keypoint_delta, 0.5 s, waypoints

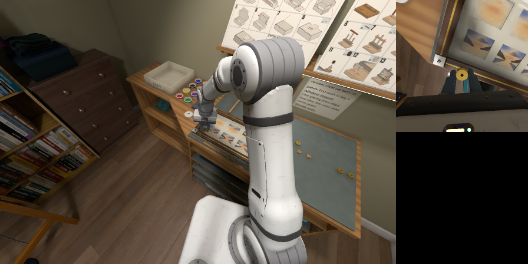R 36 610 504, 0 100 0, 99 0 -15, 24. Base. Camera 1526, 0 78 62, 100 0 0

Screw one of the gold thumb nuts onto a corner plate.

R448514528507500491491500513 B500500500
